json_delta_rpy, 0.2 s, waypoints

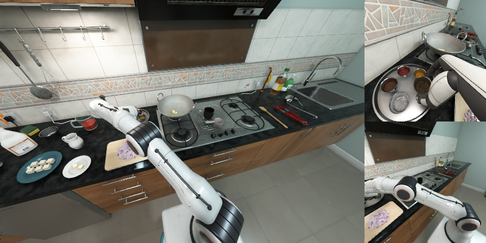R 820 307 72, 46 8 -88, 18 -98 0, 36, tips 22 27 176, 22 104 178, 9 64 89, -14 61 80, -31 60 72. Base. Head -16 42. Camera 23 135 679, 71 -21 -67, -28 -96 0

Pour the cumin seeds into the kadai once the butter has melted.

{"arm": {"position": {"x": 0.5, "y": -16.5, "z": 16.2}, "rotation": {"roll": -0.1, "pitch": 0.1, "yaw": 8.0}, "grip": 0.15, "thumb": {"thumb_x": 0.8, "thumb_y": 12.8, "thumb_z": -1.9}, "index": {"index_x": 1.3, "index_y": -12.9, "index_z": -2.0}, "middle": {"middle_x": 0.0, "middle_y": 0.0, "middle_z": -0.1}, "ring": {"ring_x": -0.6, "ring_y": -0.4, "ring_z": 0.5}, "little": {"little_x": 0.5, "little_y": 0.0, "little_z": -0.1}}}
